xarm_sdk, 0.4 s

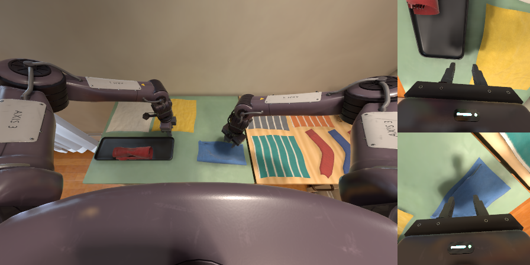R 434 -168 853, 0 0 -100, -75 -66 0, 45. L 497 157 873, 0 0 -100, 100 0 0, 40. Base. Head 0 60. Camera 123 0 1510, 49 0 -87, 0 -100 0
right.set_servo_cartesian([433.8, -168.0, 852.6, 179.9, 0.3, -48.9])
right.set_gripper_position(348)
left.set_servo_cartesian([496.9, 157.3, 873.0, 179.8, 0.0, 89.9])
left.set_gripper_position(312)
base.move(0.0, 0.0, 0.0)
head.move(0.0, 60.2)

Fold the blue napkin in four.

right.set_servo_cartesian([426.6, -132.2, 848.4, 180.2, 0.0, -37.6])
left.set_servo_cartesian([497.0, 157.4, 872.9, 179.8, 0.0, 89.9])
head.move(0.0, 60.1)
